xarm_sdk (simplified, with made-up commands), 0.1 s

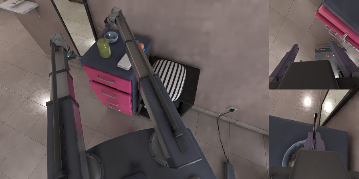R 1027 -66 67, 46 45 -77, 80 -59 13, 6. L 733 210 12, 0 0 -100, 0 -100 0, 80. Camera 27 -20 698, 50 -16 -85, -30 -95 0
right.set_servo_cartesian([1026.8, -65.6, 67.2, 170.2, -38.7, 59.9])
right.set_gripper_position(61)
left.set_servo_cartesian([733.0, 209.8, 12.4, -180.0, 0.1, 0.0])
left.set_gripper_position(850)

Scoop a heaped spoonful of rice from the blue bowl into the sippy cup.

right.set_servo_cartesian([1021.8, -74.8, 66.0, 170.2, -38.1, 59.8])
right.set_gripper_position(1)
left.set_servo_cartesian([733.1, 209.8, 12.2, -180.0, 0.0, 0.0])
